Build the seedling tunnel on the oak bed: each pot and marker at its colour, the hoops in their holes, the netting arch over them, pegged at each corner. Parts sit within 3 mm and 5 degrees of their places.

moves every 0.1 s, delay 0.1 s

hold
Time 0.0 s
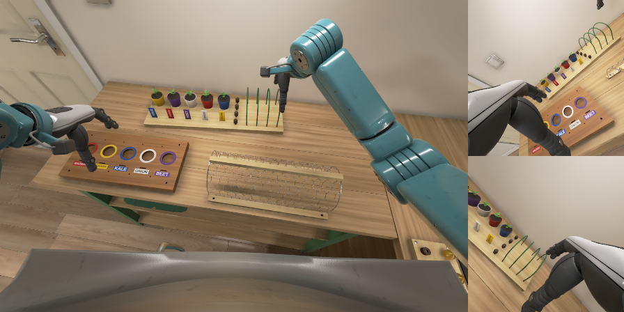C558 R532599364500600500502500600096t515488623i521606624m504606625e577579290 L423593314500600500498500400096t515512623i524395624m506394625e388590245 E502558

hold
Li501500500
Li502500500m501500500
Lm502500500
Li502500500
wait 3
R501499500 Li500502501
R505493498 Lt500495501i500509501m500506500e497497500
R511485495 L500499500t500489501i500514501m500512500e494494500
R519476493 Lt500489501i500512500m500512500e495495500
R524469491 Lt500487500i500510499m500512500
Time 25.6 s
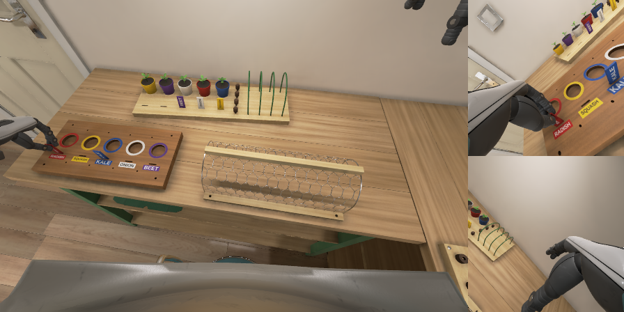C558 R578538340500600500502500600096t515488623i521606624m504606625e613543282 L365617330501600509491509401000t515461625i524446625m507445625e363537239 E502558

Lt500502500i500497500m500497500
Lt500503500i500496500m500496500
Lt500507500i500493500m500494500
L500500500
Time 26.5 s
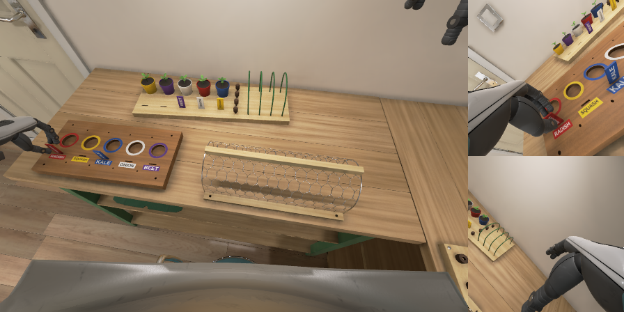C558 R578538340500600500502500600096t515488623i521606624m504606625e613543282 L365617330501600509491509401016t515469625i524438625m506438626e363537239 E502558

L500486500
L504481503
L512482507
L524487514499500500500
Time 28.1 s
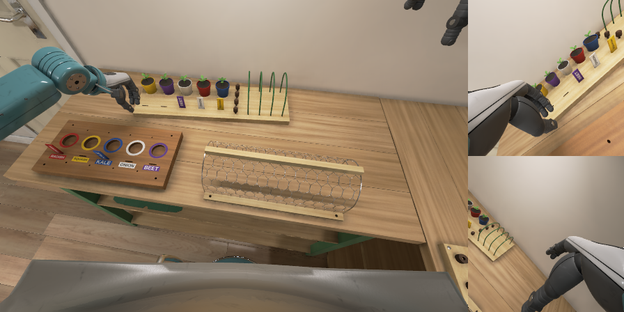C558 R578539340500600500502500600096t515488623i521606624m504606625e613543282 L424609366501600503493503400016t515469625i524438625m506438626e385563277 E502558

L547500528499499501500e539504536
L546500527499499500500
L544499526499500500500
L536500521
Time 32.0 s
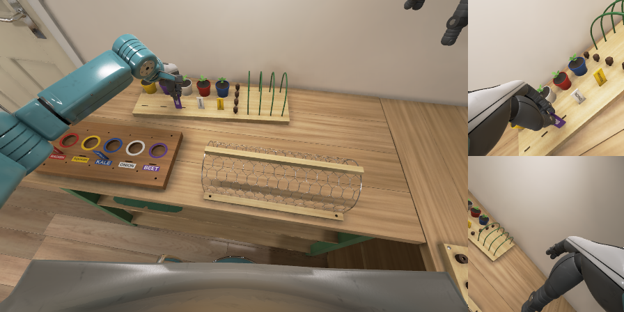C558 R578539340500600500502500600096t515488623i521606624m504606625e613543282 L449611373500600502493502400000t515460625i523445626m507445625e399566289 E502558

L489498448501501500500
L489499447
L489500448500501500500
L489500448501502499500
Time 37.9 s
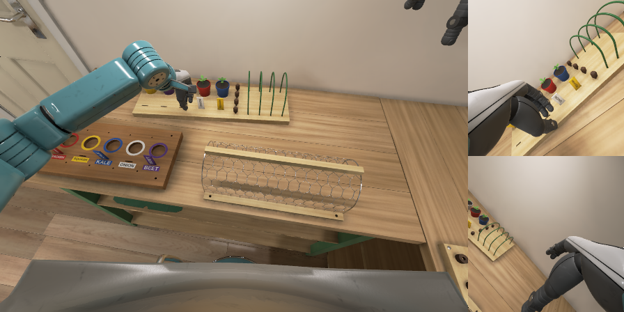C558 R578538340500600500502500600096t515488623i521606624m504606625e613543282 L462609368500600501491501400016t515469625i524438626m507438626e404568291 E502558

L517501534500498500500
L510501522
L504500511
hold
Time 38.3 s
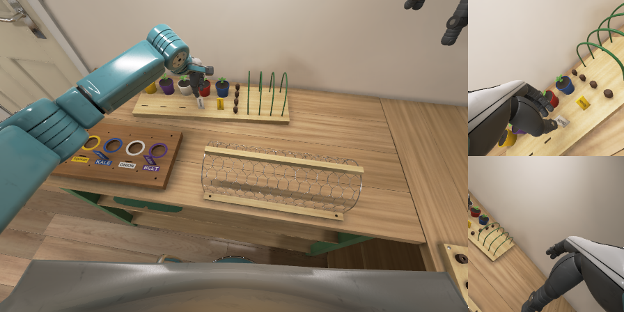C558 R578538340500600500502500600096t515488623i521606624m504606625e613543282 L468609380500600499494499400016t515469625i524438626m507438626e420565299 E502558

L500500501
hold
hold
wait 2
L500507500
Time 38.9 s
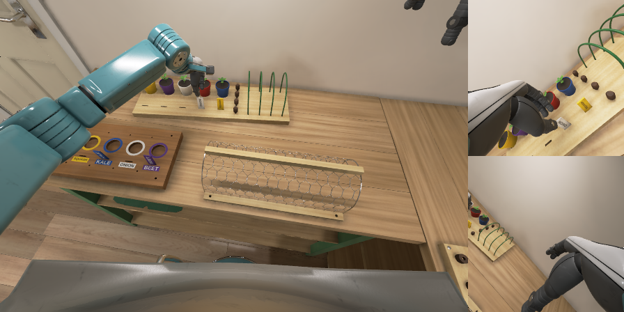C558 R578538340500600500502500600096t515488623i521606624m504606625e613543282 L469609381500600500494500400016t515469625i524438626m507438626e421565300 E502558

L500513501
L501517501
L500517501e503503499
L500515500500500501500e502502499
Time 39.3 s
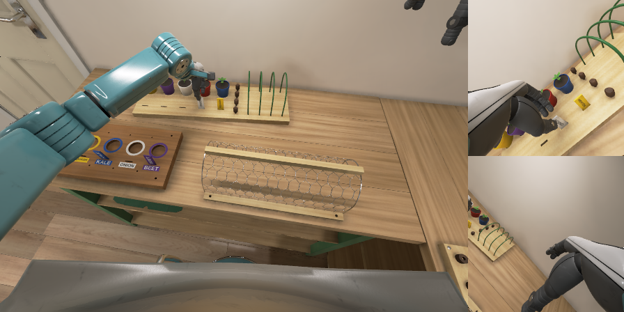C558 R578539340500600500502500600096t515488623i521606624m504606625e613543282 L469614381501600500494500400016t515469625i524438626m507438626e422567299 E502558

L499512500
L500507500
L500502500
hold
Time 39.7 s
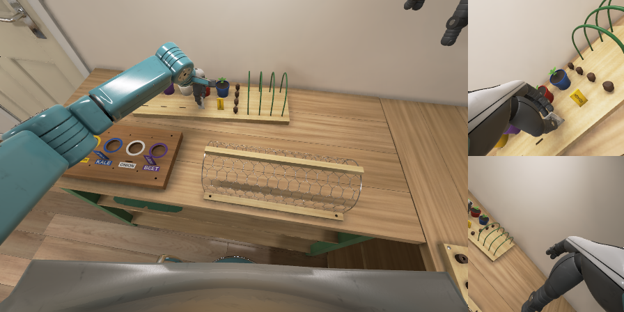C558 R578539340500600500502500600096t515488623i521606624m504606625e613544282 L469618381500600500494500400016t515469625i524438626m507438626e423568299 E502558

hold
Lt500494500i500504500m500504500
Lt500492500i500506500m500506500
Li500506500
Lt500493499i500507499m500506499
Lt500494499i500507499m500506499
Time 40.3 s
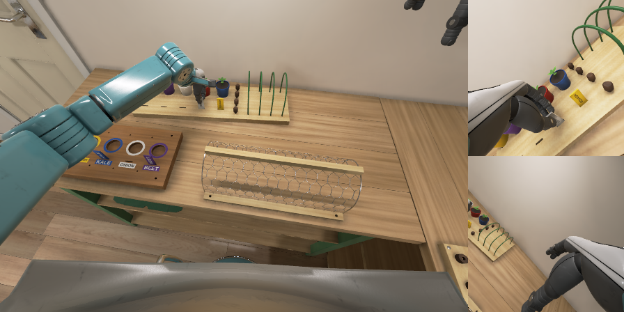C558 R578539340500600500502500600096t515488623i521606624m504606625e613543282 L469618381500600500494500400005t515463625i524442626m507443626e422568299 E502558

Li500502499m499502499
L500499500t501494498i499501499
L500492500
L499485499m500502499
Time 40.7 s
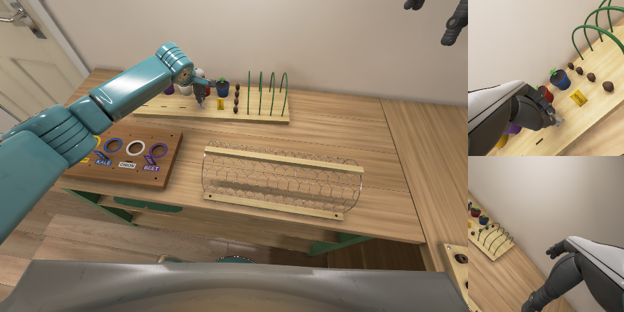C558 R578539340500600500502500600096t515488623i521606624m504606625e613543282 L469618381500600500494500400000t515460625i524445625m506445625e422568299 E502558

L495483493t501496499
L488487486
L478491475501501500500
L470494466
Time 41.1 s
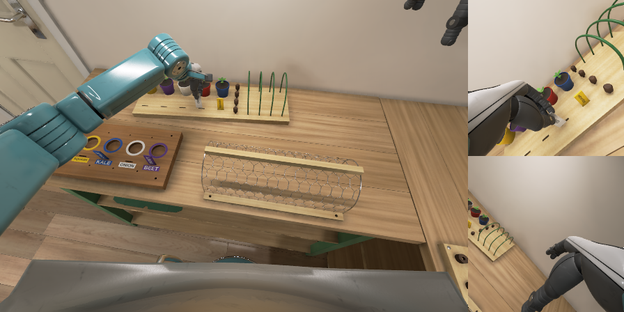C558 R578539340500600500502500600096t515488623i521606624m504606625e613543282 L466612378500600500494500400000t515460625i523445625m506445625e417567298 E502558

L466497461501501499500
L465498459501501499500e451499469
L465500458501502500500
L465500458
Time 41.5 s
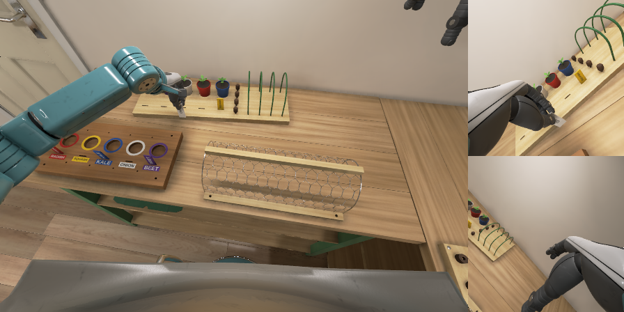C558 R578539340500600500502500600096t515488623i521606624m504606625e613544282 L453610363500600503492503400000t515460625i523445625m506445625e397568286 E502558

L465500459500501499500
L464500459501502499500
L464501459
L465500459501501500500
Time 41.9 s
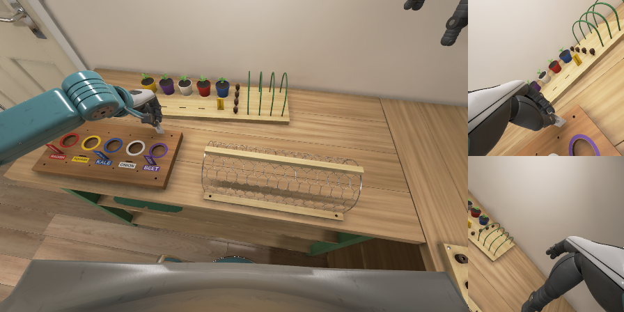C558 R578539340500600500502500600096t515488623i521606624m504606625e613544282 L438610345501600505490505401000t515460625i523445625m506445625e380564269 E502558

L467500461501501500500
L470500465
L477500474500501500500
L485500483
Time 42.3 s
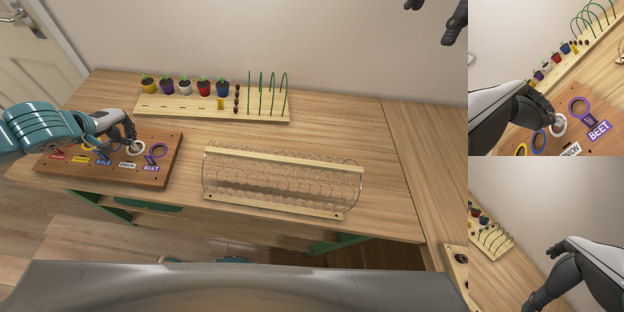C558 R578539340500600500502500600096t515488623i521606624m504606625e613544282 L424610328501600507488507401000t515460625i523445625m506445625e367552251 E502558

L493500491
L498500497
hold
Lt500496499
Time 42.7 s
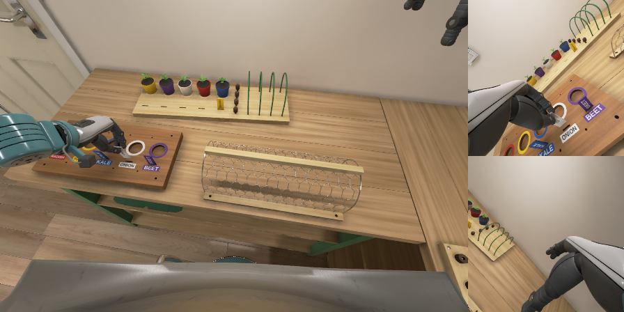C558 R578539340500600500502500600096t515488623i521606624m504606625e613544282 L420610323501600507488507401000t515460625i523445625m506445625e365547246 E502558

hold
hold
L500505498500502500500
L500510496500503501500
L499509497
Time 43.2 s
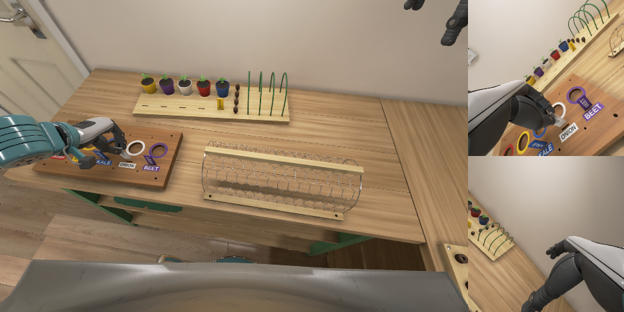C558 R578539340500600500502500600096t515488623i521606624m504606625e613544282 L420611323501600507486507401000t515460625i523445625m506445625e365547246 E502558

L499506500
L500504502
L500503502
L500504501
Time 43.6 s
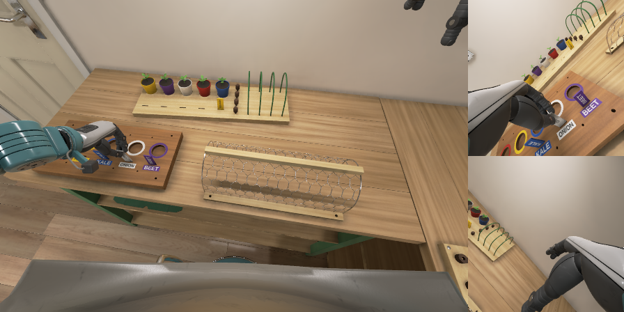C558 R578539340500600500502500600096t515488623i521606624m504606625e613544282 L420614323500600507485507401000t515460625i523445625m506445625e365548246 E502558

L500505500
hold
L500501499
hold
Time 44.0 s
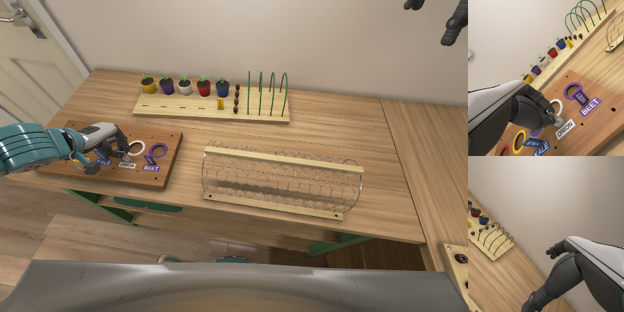C558 R578539340500600500502500600096t515488623i521606624m504606625e613544282 L420615323500600507485507401000t515460625i523445625m506445625e366548246 E502558

hold
L500503500
L500505500
L500505500
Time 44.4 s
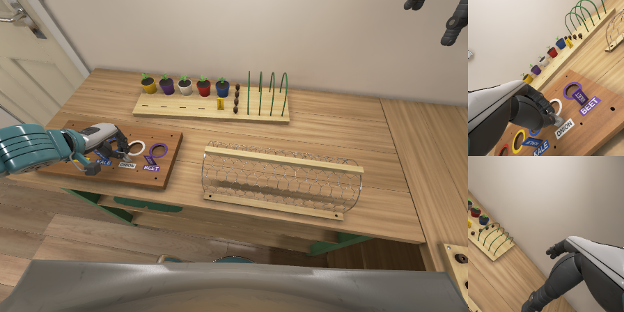C558 R578539340500600500502500600096t515488623i521606624m504606625e613544282 L420616323500600507485507401000t515460625i523445625m506445625e366548246 E502558

L500504500
hold
L500501500
hold
hold
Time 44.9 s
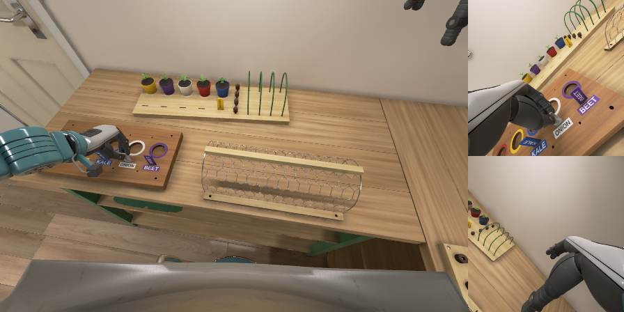C558 R578539340500600500502500600096t515488623i521606624m504606625e613544282 L420617323500600507485507401000t515460625i523445625m506445625e366549246 E502558

Lt500498500i500501500m500501500
Lt499500500i500499500m500500501
Lt500501500m500499500
Lt500502500i500498500m500498500
Lt500502500i500498500m500497499
Lt500503500i500497500m500497500
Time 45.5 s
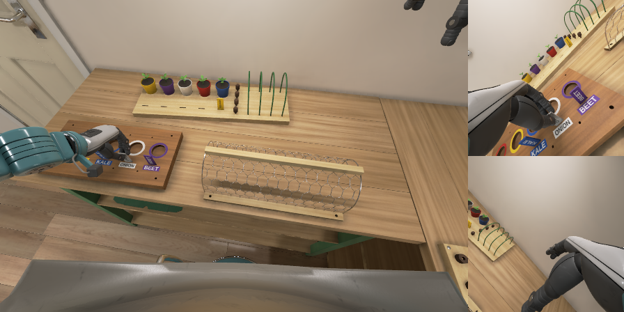C558 R578539340500600500502500600096t515488623i521606624m504606625e613544282 L420618323500600507485507401003t514461625i524443625m507444626e366549246 E502558

Lt501507500i500494500m500494500
Li500496500m500496500
Lt501505499
hold
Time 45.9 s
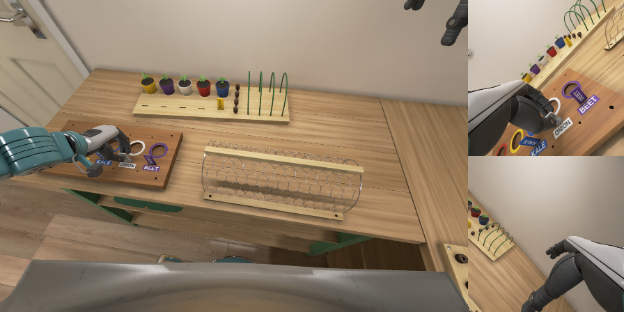C558 R578539340500600500502500600096t515488623i521606624m504606625e613544282 L420618323500600507485507401014t515467625i524438625m507438625e366549246 E502558

hold
hold
L500495500
L500487500
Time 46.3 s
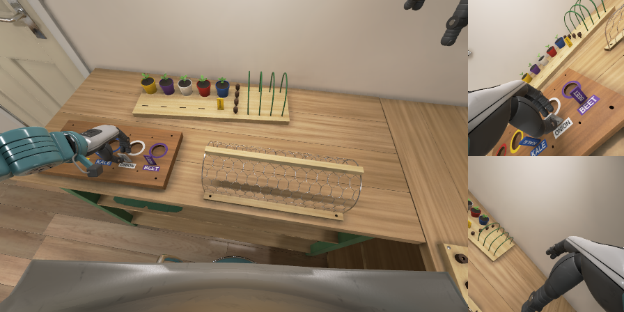C558 R578539340500600500502500600096t515488623i521606624m504606625e613544282 L420617323500600507485507401016t515469624i524438625m507438625e366549246 E502558

L503482503
L510482508499500500500
L521486517499499500500
L531493527499499500500e517528535
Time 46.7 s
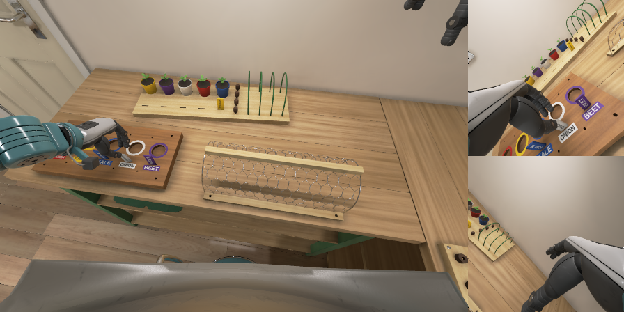C558 R578539340500600500502500600096t515488623i521606624m504606625e613544282 L422611325501600506485506401016t515469624i524438625m507438625e366549248 E502558

L538498533499498500500
L541499535499498500500
L541500534499499500500
L541500534499499500500
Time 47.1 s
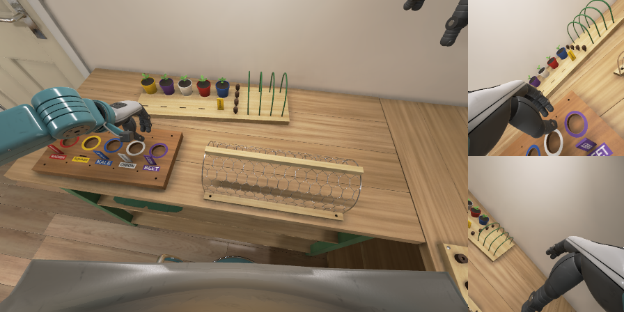C558 R578539340500600500502500600096t515488623i521606624m504606625e613544282 L437609337501600504488504401016t515469624i524438625m507438625e376562265 E502558

L541500535499498500500
L541500535
L541500535500499500500e543505536
L541500535500498500500e545501533
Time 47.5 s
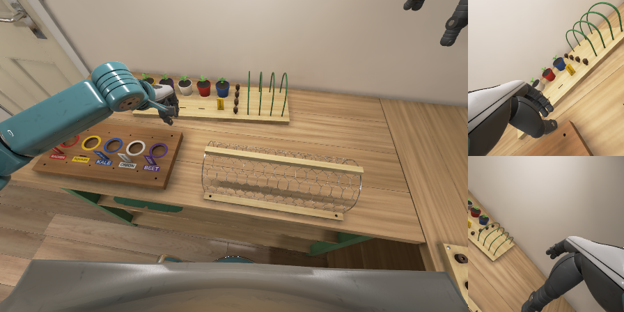C558 R578539340500600500502500600096t515488623i521606624m504606625e613544282 L454609352500600502489502401016t515469624i524438625m507438625e393570282 E502558

L541499535500498500500e548498530
L542499534500499500500
L540500533500499500500
L538500532499498500500
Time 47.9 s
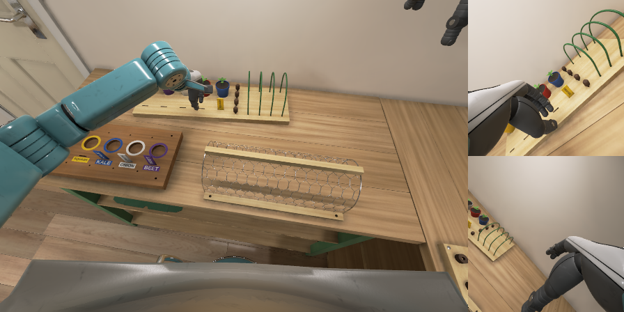C558 R578539340500600500502500600096t515488623i521606624m504606625e613544282 L472609367500600501492501400016t515469624i524438625m507438625e413569295 E502558

L531500527
L522500519
L512500511
L505500505
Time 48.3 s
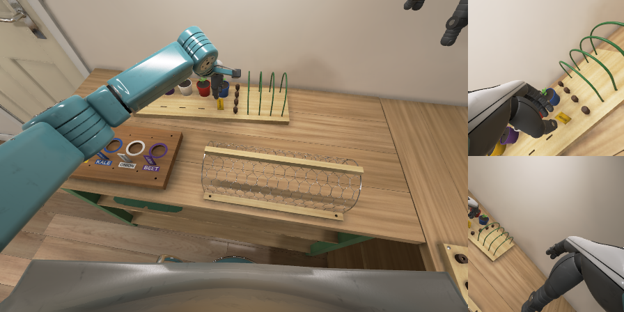C558 R578539340500600500502500600096t515488623i521606624m504606625e613544282 L485609379500600499493499400016t515469624i524438625m507438625e432565302 E502558

hold
hold
hold
hold
L499507500500499500500
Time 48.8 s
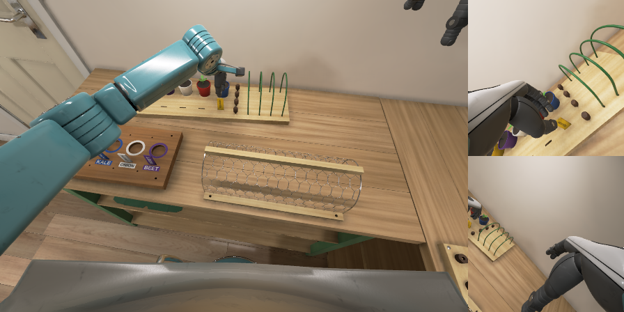C558 R578539340500600500502500600096t515488623i521606624m504606625e613544282 L486609380500600500493500400016t515469624i524438625m507438625e434564302 E502558

L500513501
L500517501
L500517501
L500516500
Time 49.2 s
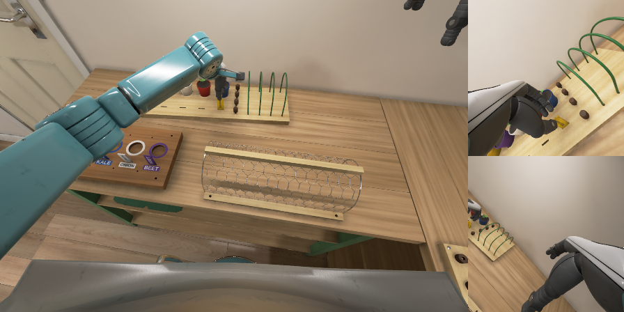C558 R578539340500600500502500600096t515488623i521606624m504606625e613544282 L486614380500600500494500400016t515469624i524438625m507438625e436567301 E502558

L500511500
L500507500
hold
hold
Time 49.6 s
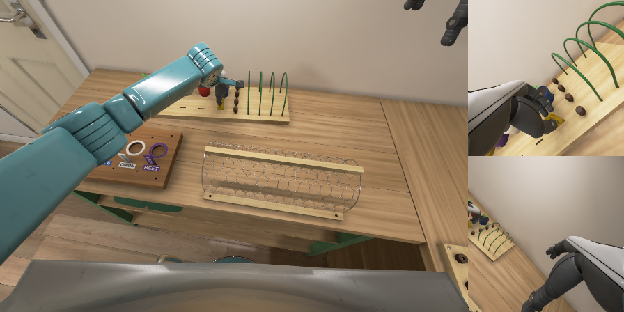C558 R578539340500600500502500600096t515488623i521606624m504606625e613544282 L486618380500600500494500400016t515469624i524438625m507438625e436568301 E502558

hold
Lt500496500i500505500m500505500
hold
Lt500496500i500505500m500505500
Lt500496500i500505500m500506500
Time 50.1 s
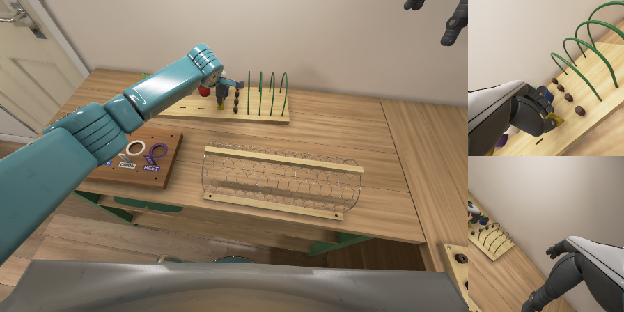C558 R578539340500600500502500600096t515488623i521606624m504606625e613544282 L486619380500600500494500400009t515466624i524442625m507442626e436568300 E502558

Li500505500m500505500
Lt500497500i500506500m500506500
Lt500496501
Lt500499499i500501499m500501499
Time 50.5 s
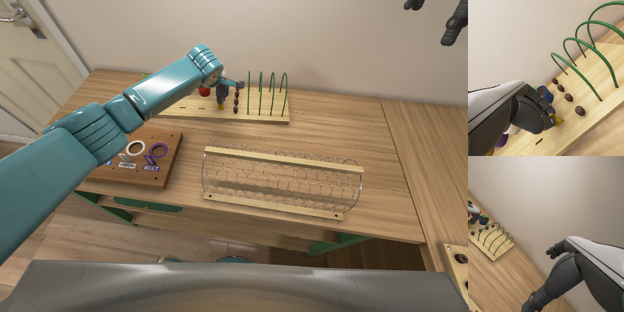C558 R578539340500600500502500600096t515488623i521606624m504606625e613544282 L486619380500600500494500400001t515463624i524447626m507447626e436568301 E502558

Lt500496499i499501499m500501499
Lt500496498
Lt500493499i500504500m499505499
hold
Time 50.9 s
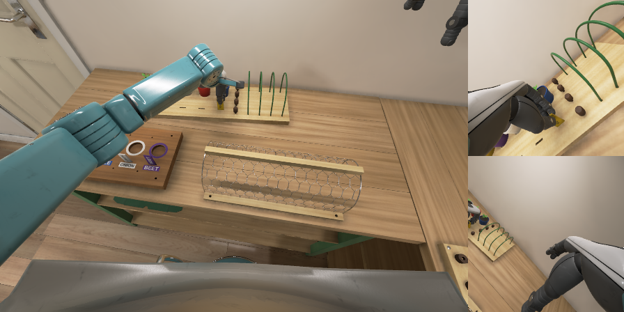C558 R578539340500600500502500600096t515488623i521606624m504606625e613544282 L486619380500600500494500400000t515463624i523447626m507447626e436568300 E502558

L500495500
L500487500
L495483498
L486485493
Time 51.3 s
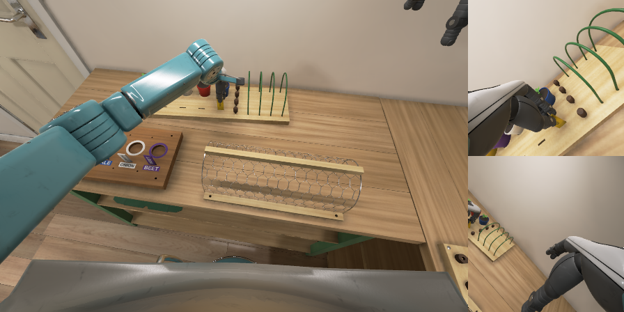C558 R578539340500600500502500600096t515488623i521606624m504606625e613544282 L486615380500600500494500400000t515463625i525449626m506449626e436567301 E502558

L474489487e465500496
L461493481501501500500
L453496477
L450498475500501500500
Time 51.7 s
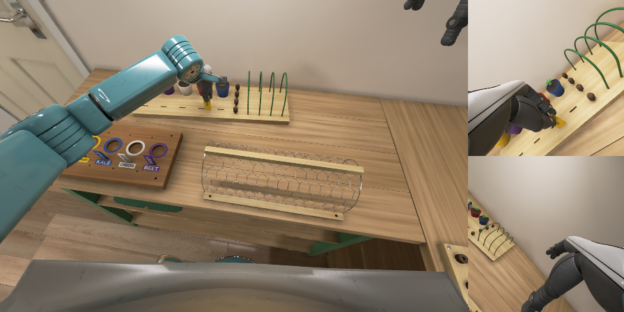C558 R578539340500600500502500600096t515488623i521606624m504606625e613544282 L473611374500600502493502400000t515463625i525449626m506449626e422567299 E502558

L450499475500502500500
L450500475
L450500475500501499500
L449500475501501499500e454490467
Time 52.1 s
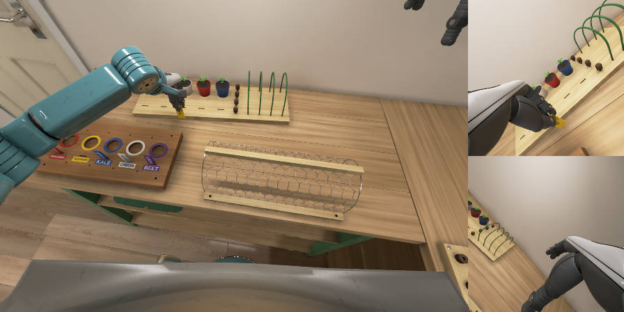C558 R578539340500600500502500600096t515488623i521606624m504606625e613544282 L452610363500600503492503400000t515463625i525449626m506449626e400569288 E502558

L450500475t502493498i499503499
L450500476500501500500
L450500476500501500500
L450500475501501500500
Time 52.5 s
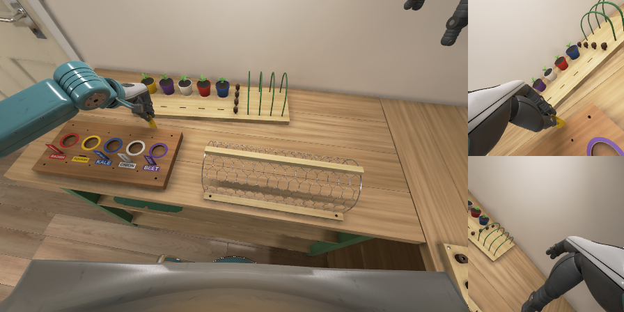C558 R578539340500600500502500600096t515488623i521606624m504606625e613544282 L428610351501600504490504401000t515463625i524449626m506449626e378562268 E502558

L450500475501501500500
L450500475
L450499476500501500500
L450500476501501500500
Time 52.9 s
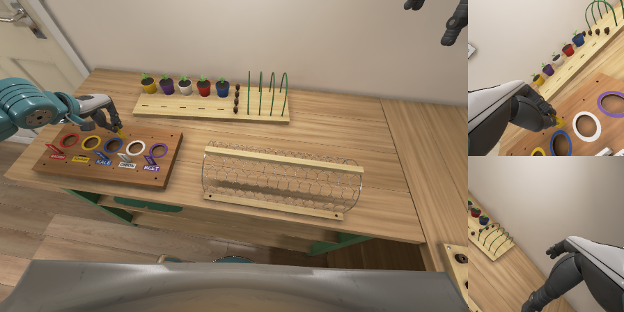C558 R578539340500600500502500600096t515488623i521606624m504606625e613544282 L409610341501600505489505401000t515463625i524449626m506449626e369554255 E502558

L451500476501501500500
L453500477
L461500481500501500500
L472500487
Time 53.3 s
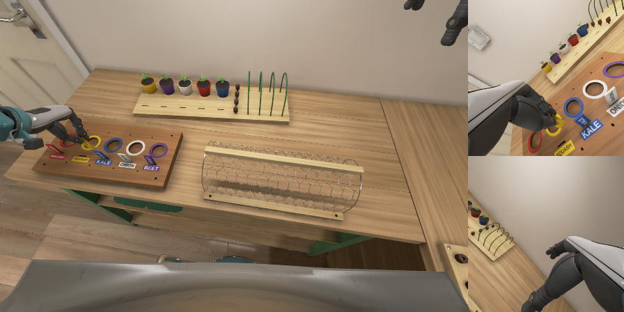C558 R578539340500600500502500600096t515488623i521606624m504606625e613544282 L389610331501600506487506401000t515463625i524449626m506449626e364539241 E502558

L484500492
L493500497
hold
hold
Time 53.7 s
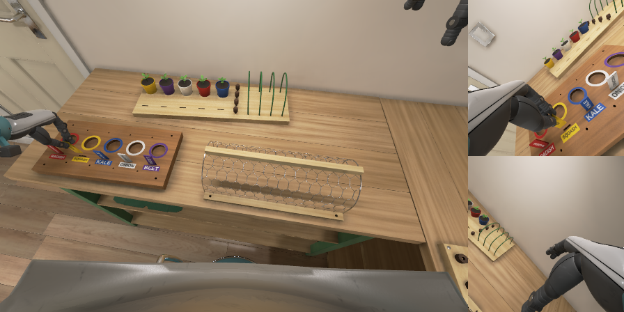C558 R578539340500600500502500600096t515488623i521606624m504606625e613544282 L383610328501600506487507401000t515463625i524449626m506449626e363534237 E502558

hold
hold
L501505499499499500500
L502510498
L501510499499499500500
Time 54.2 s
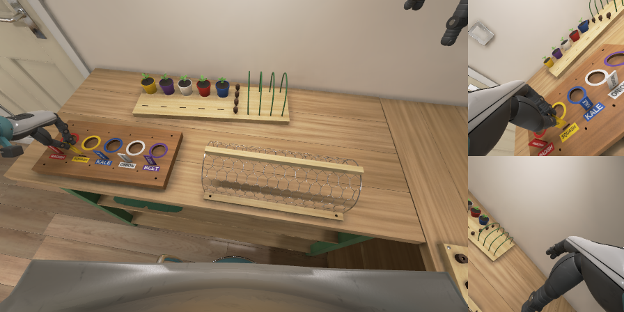C558 R578539340500600500502500600096t515488623i521606624m504606625e613544282 L383611328501600505487506401000t515463625i524449626m506449626e363534238 E502558

L499506501
L499504502
L500503502
L500504500
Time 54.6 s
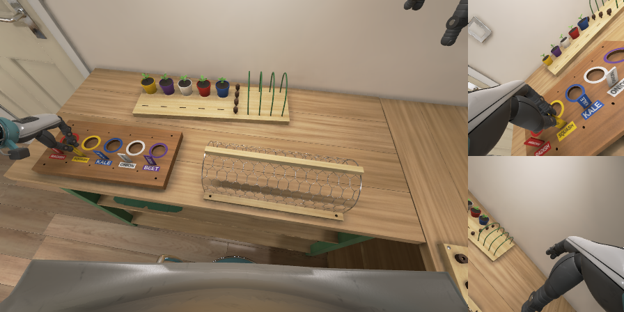C558 R578539340500600500502500600096t515488623i521606624m504606625e613544282 L383614329501600505488505401000t515463625i524449626m506449626e363536239 E502558

L500505499
hold
hold
hold
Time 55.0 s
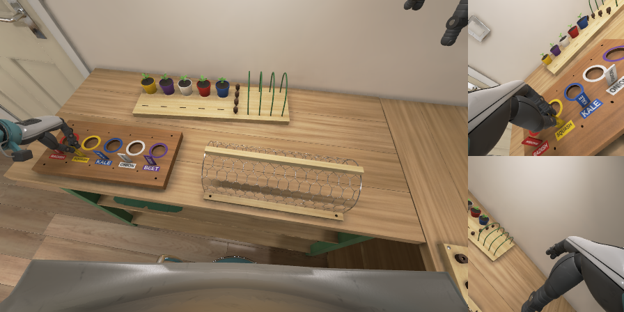C558 R578539340500600500502500600096t515488623i521606624m504606625e613544282 L383615328501600505488505401000t515463625i524449626m506449626e363537239 E502558

L500502500
L500505500
L500506500
L500504500
L500502500t500493498
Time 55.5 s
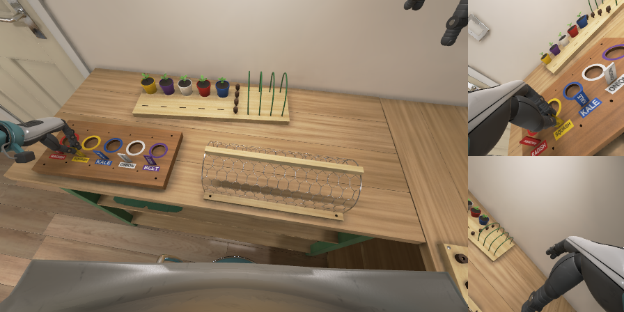C558 R578539340500600500502500600096t515488623i521606624m504606625e613544282 L383617328501600505488505401000t515463625i524449626m506449626e363538240 E502558

hold
hold
Lt500497499i499501500m500501499
Lt501500500i500499500m500500501
Lt500501500m500499500
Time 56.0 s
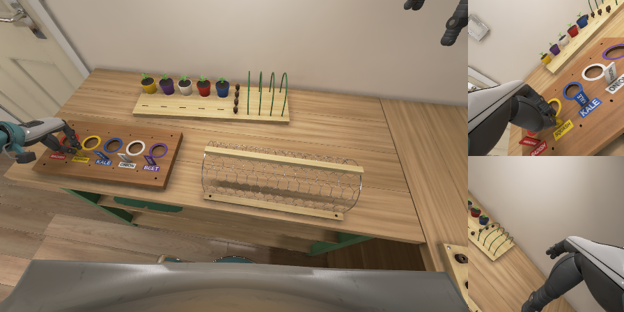C558 R578539340500600500502500600096t515488623i521606624m504606625e613544282 L383617328501600505488505401000t515464625i524449626m506449626e363538240 E502558

Lt500502500i500498500m500498500
Lt500502500i500498500m500498499
Lt500503500i500497501m500497500
Lt500506500i500489501m500491500
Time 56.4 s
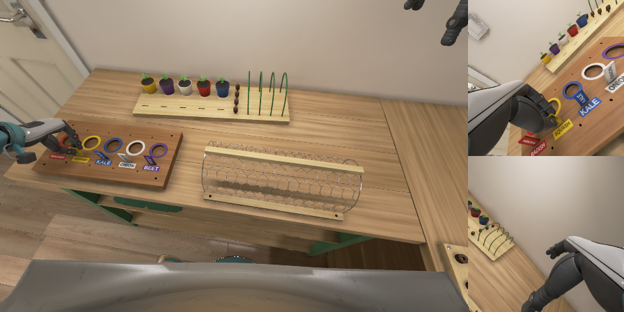C558 R578539340500600500502500600096t515488623i521606624m504606625e613544282 L383618328501600505488505401004t515466625i524447626m506447626e363538240 E502558

Lt500510499i499489499m500486499
Lt500514499i500484500m500483499
Lt500517499i500482499m500482499
Lt500518500i500480500m500482500
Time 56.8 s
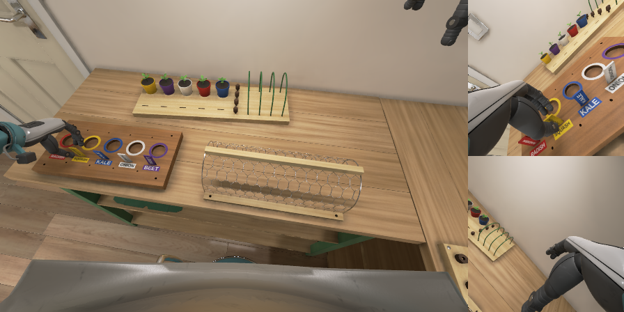C558 R578539340500600500502500600096t515488623i521606624m504606625e613544282 L383617328501600505488505401030t515477625i524433626m506431625e363538240 E502558

Lt500515500i500483499m500485500
Lt500508500
hold
Li500499500
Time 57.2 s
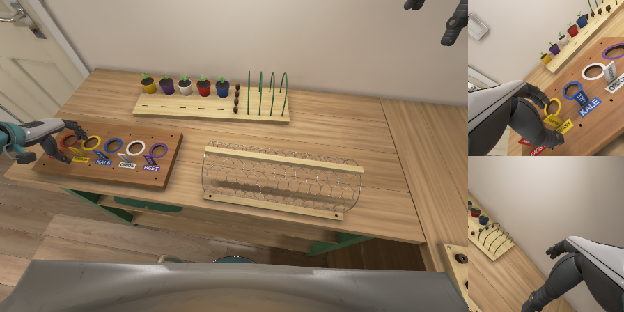C558 R578539340500600500502500600096t515488623i521606624m504606625e613544282 L383617328501600505488505401064t515493625i524414625m506415625e363538240 E502558

hold
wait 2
L500495500
L500488500
L500478500
